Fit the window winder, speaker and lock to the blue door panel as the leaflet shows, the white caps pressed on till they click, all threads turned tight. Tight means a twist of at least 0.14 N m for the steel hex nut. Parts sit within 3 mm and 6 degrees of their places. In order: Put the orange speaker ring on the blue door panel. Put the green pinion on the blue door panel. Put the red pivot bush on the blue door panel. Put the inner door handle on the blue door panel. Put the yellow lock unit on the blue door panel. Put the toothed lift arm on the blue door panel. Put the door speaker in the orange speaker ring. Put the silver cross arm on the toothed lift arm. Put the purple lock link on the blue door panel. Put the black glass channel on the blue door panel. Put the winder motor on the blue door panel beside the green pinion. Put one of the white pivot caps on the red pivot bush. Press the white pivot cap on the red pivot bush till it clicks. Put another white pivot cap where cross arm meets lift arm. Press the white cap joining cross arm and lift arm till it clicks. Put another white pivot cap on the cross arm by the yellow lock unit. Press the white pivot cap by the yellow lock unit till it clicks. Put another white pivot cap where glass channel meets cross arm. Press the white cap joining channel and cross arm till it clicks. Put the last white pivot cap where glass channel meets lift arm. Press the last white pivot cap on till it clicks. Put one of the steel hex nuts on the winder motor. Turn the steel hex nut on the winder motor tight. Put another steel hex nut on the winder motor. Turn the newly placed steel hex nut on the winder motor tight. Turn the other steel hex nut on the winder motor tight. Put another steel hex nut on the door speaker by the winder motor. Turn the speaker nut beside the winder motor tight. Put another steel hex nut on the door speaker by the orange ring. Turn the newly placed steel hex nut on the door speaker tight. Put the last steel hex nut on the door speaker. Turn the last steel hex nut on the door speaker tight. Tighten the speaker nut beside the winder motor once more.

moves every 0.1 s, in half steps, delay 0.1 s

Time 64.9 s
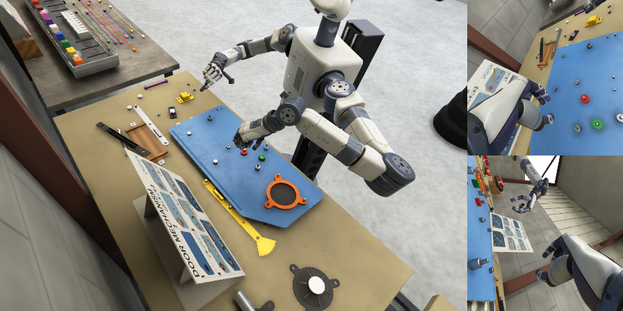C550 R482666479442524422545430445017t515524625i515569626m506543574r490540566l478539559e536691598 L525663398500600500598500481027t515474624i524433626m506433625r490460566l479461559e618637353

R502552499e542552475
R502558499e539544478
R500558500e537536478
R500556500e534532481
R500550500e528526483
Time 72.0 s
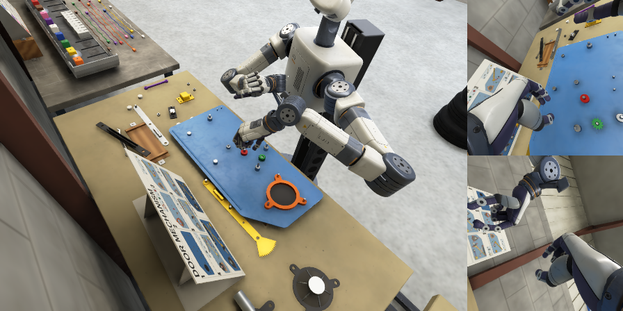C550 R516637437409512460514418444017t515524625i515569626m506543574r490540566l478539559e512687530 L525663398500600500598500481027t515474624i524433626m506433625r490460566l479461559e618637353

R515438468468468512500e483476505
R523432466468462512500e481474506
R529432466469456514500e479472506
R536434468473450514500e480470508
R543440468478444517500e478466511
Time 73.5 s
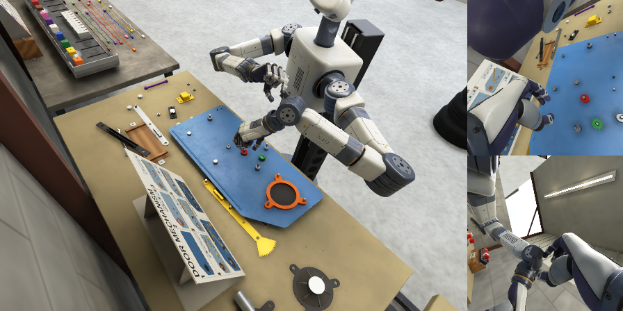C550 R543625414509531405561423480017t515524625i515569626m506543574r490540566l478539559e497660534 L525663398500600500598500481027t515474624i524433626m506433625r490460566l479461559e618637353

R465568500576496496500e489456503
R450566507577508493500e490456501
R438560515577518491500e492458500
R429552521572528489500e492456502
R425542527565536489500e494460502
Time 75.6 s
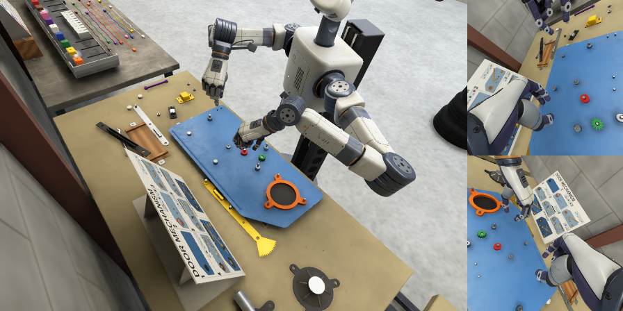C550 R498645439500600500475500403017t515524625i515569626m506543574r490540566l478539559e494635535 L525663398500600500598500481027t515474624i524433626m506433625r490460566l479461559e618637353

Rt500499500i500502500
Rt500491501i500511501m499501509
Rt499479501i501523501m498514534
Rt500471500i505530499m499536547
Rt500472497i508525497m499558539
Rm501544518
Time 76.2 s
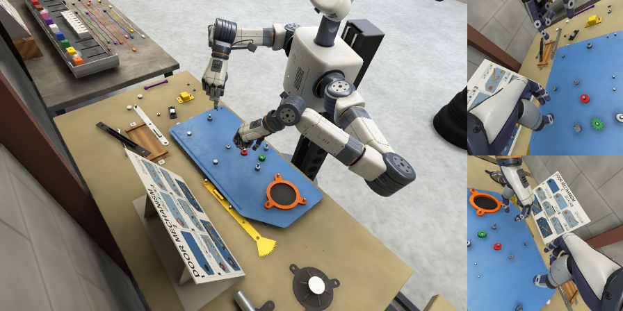C550 R498646439500600500475500403065t515500626i518596626m504565616r490540566l478539559e494635535 L525663398500600500598500481027t515474624i524433626m506433625r490460566l479461559e618637353

Rm502527502
Rm502512499
Ri501501500m501508500
hold
R492506507500504500500t500518502i500484501m500488500
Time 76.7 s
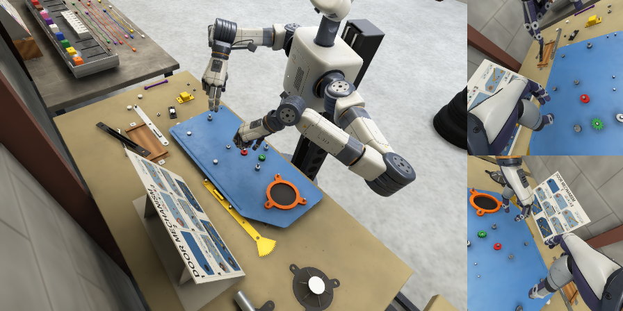C550 R498646439500600500475500403096t515488623i524606624m507606625r490540566l478539559e494635535 L525663398500600500598500481027t515474624i524433626m506433625r490460566l479461559e618637353

R476514518500512500500i500485501m500488500
R454526533500524500500t500516501i500488500m500489500
R432536550500536500500t500511500i500490500m500488500
R417546563500546500500t500513500i500488500m500488500
R406550570500552500500t500513500i500488500m500488500
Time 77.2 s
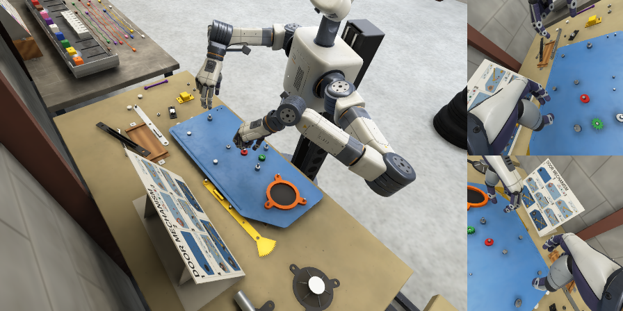C550 R486652448500600500453500412059t515511625i524584626m506587625r490540566l478539559e493639545 L525663398500600500598500481027t515474624i524433626m506433625r490460566l479461559e618637353

R402552571500552500500t500504500i500489500m500488500
R399554572500554500500t500502500i500495500m500493500
R399554574500554500500t500502500i500496500m500495500
R401554574500554500500m500497500
R402554571501552502500t500501500i500498500
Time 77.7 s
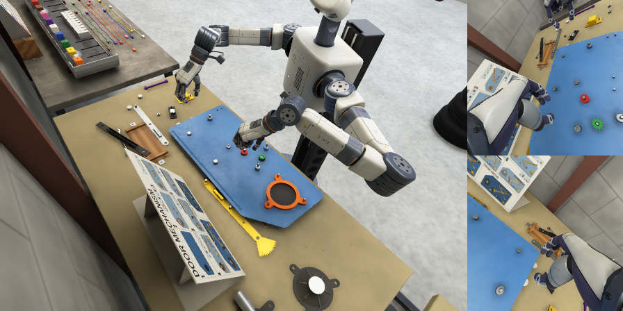C550 R461665466501600499419500441041t515519625i524574625m506575626r490540566l478539559e494646558 L525663398500600500598500481027t515474624i524433626m506433625r490460566l479461559e618637353

R408552568501550502500t501507499i500495500m500495499r500501499l501500499e504510528
R423550557501542502500t500501500i500500499m500499500r500500501l501500500e504510520
R444546542500530500500i500501500r500500501
R468546524500518500500r500500501l500500501
R481546514500510500500
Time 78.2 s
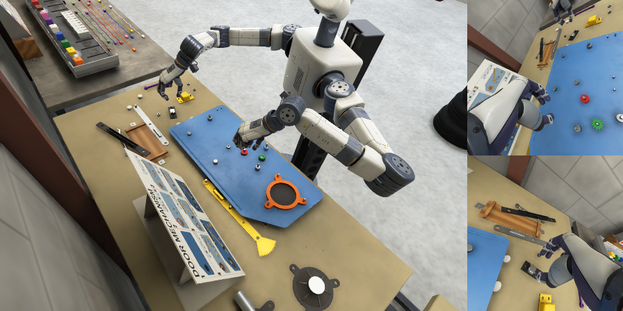C550 R445676478501600499405500468037t515521625i524573625m506573625r490540566l479539559e496650563 L525663398500600500598500481027t515474624i524433626m506433625r490460566l479461559e618637353

R490548507501506502500
R496552501
R500552500
R500546500
R500534500
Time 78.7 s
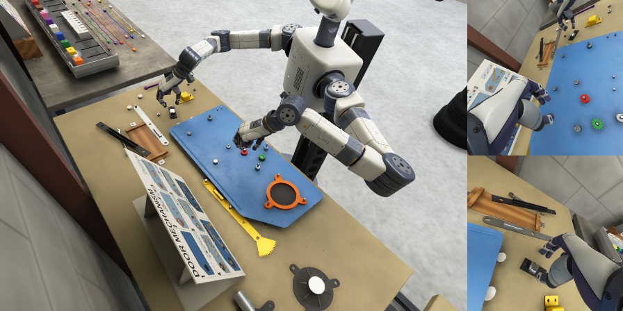C550 R443690479500600499404500472038t515520625i524573625m506573625r490540566l479539560e497656563 L525663398500600500598500481027t515474624i524433626m506433625r490460566l479461559e618637353

R500518500
hold
hold
hold
R501510502502500499500
R501520502
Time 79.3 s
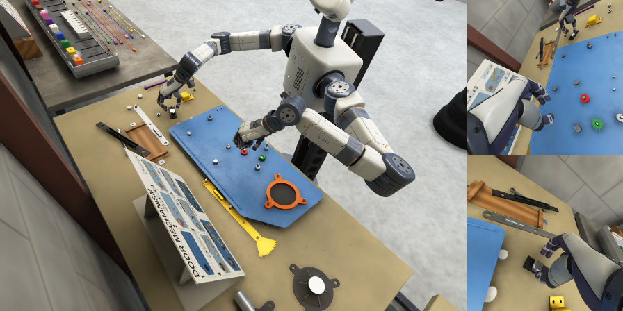C550 R443692479500600499404500472038t515520625i524573625m506573625r490540566l479539560e497657564 L525663398500600500598500481027t515474624i524433626m506433625r490460566l479461559e618637353

R501526502
R500522500
R500520500
R500520500
R500514500
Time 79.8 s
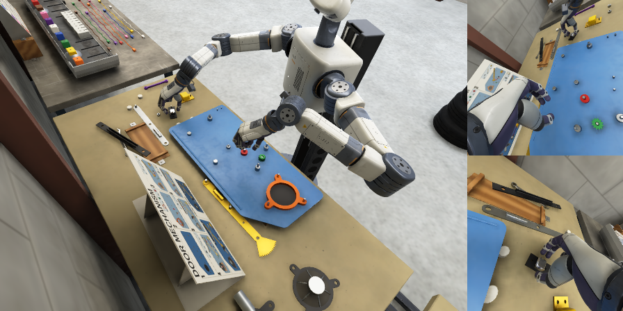C550 R443698480500600500404500472038t515520625i524573625m506573625r490540566l479539560e498660564 L525663398500600500598500481027t515474624i524433626m506433625r490460566l479461559e618637353

hold
hold
hold
Rt500506500i500495500m500495500
hold
Rt500506500i500494500m500495500
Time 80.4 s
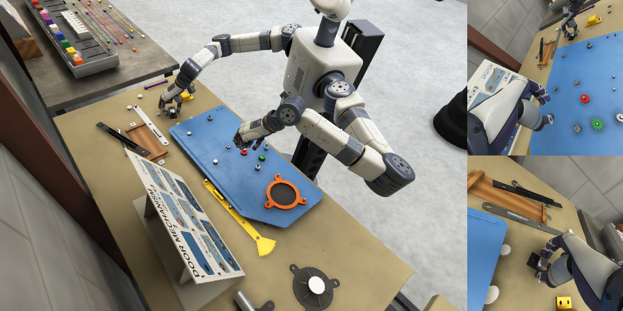C550 R443699480500600500404500472029t515525625i524569626m506569625r490540566l479539560e498661564 L525663398500600500598500481027t515474624i524433626m506433625r490460566l479461559e618637353

Rt500505500i500494500m500495500
Rt500505500i500494500m500495500
Rt500505500i500494500m500494500
Rt500505499i500498499m500498499
Rt501513496i499495498m500495497r500500497l500500498
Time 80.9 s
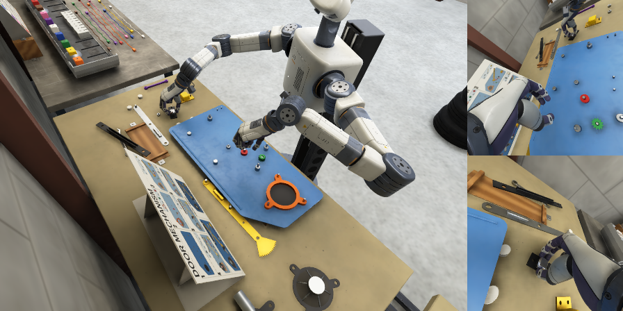C550 R443699480500600500404500472023t515527625i524564626m507565626r490540566l479539560e498661564 L525663398500600500598500481027t515474624i524433626m506433625r490460566l479461559e618637353

Rt502521493i498492497m499493496l501500497
Rt502521493i498490497m499491496r500500497
Ri498489496m499490496r500500497l501501497
Ri499488497r500500497
Rr500500497l500500498
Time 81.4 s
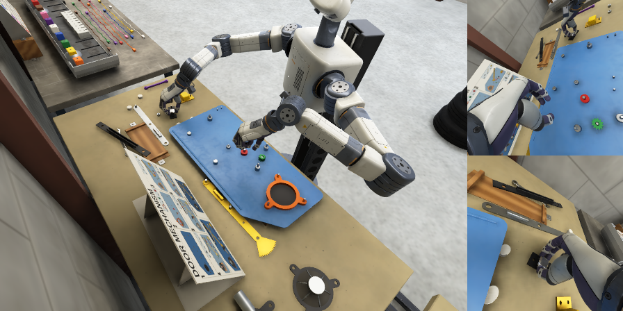C550 R443699480500600500404500472021t515529624i524565625m506565625r490540561l479540555e498661564 L525663398500600500598500481027t515474624i524433626m506433625r490460566l479461559e618637353

Ri499489497r500500497l500500498
hold
Rr500501497l500501498
hold
hold
R500488500r499501498l500501498
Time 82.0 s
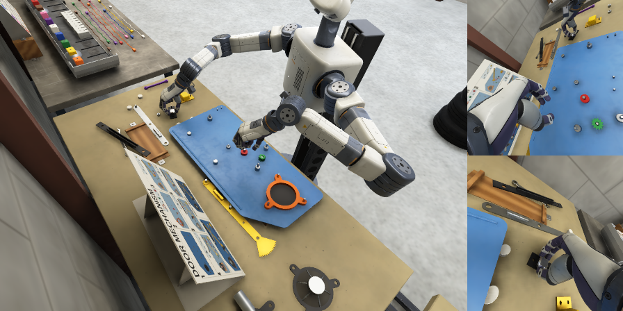C550 R443699480500600500404500472021t515529624i524564626m506565625r490541558l479541553e498661564 L525663398500600500598500481027t515474624i524433626m506433625r490460566l479461559e618637353

R500474500e496484499
R499456498e493474498
R500444500r500502499e491466498
R500424500
R500410500
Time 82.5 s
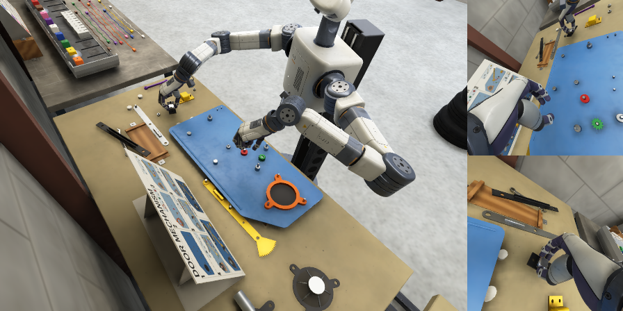C550 R443688480500600500404500472021t515529624i524564626m506565625r490543556l478541551e497654564 L525663398500600500598500481027t515474624i524433626m506433625r490460566l479461559e618637353

R499406498
R500414500
R500432500
R500454500
R500478500
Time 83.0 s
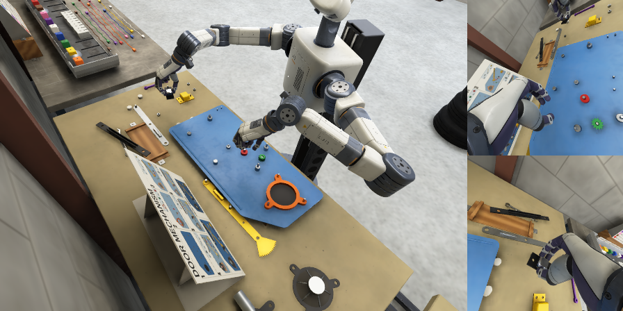C550 R443669480500600500404500472021t515529624i524564626m506565625r490543556l478541551e495646561 L525663398500600500598500481027t515474624i524433626m506433625r490460566l479461559e618637353

hold
R500500500
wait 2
B498504500
B493516501
B487530501
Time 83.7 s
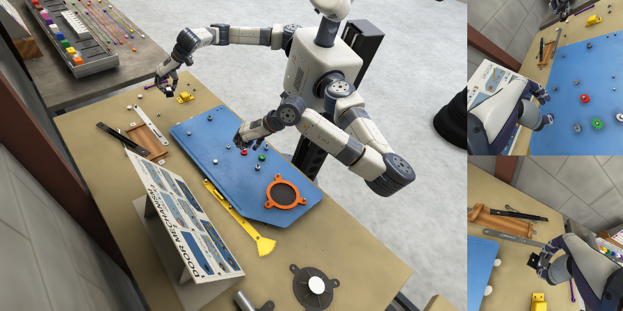C550 R445669477500600500404500472021t515529624i524564626m506565625r490543556l478541551e496645559 L527663396501600499598499481027t515474624i524433626m506433625r490460566l479461559e620637351

B482538501
B482538501
B487529501
B495513501
hold
